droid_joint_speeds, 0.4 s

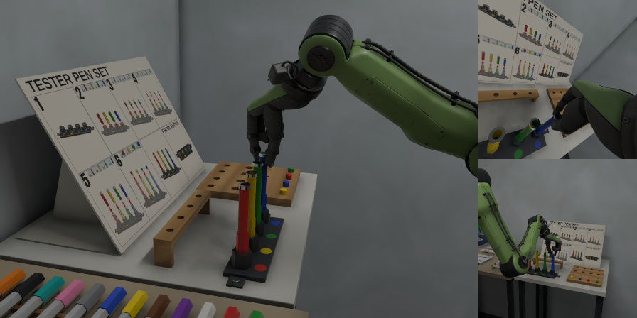R joints 3 25 122 -95 43, 461 -312 982, 3 -1 -100, 80 -61 3, 1, tips 12 35 125, 18 59 125, 6 44 71, -10 41 64. Torso joints 812. Camera 269 366 1208, 31 -90 -31, -94 -34 3

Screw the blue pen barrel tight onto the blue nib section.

[0.00, 0.00, 0.00, 0.00, 0.00, 0.94, -0.002, -0.032, 0.005, -0.006, 0.029, 0.007, 0.000, 0.000, 0.000, 0.000, 0.000, 0.000, 0.000]
